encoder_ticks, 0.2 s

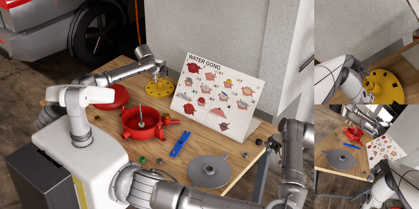R joints 47 79 -33 99 112 -73 -39, 613 -400 174, 0 1 -100, 39 92 0, 24, tips 15 23 122, 17 78 124, 7 47 80, -11 44 72. L joints 58 46 -44 65 46 -64 38, 847 397 77, 1 1 -100, -98 -18 -1, 48, tips 13 -19 134, 26 -82 135, 7 -83 136, -11 -44 72. Torso joints 676. Base. Camera -431 -789 1273, 57 54 -62, 67 -74 -3
2583,2942,1677,3171,3321,1222,1600,24,15,23,122,17,78,124,7,47,80,-11,44,72,2706,2566,1549,2787,2566,1322,2477,48,13,-19,134,26,-82,135,7,-83,136,-11,-44,72,676,0,0,2048

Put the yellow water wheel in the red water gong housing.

2582,2942,1677,3172,3321,1223,1600,24,14,22,122,17,78,124,7,47,80,-11,44,72,2696,2559,1547,2779,2557,1337,2478,47,14,-18,134,26,-83,135,7,-83,136,-11,-44,72,676,0,0,2048
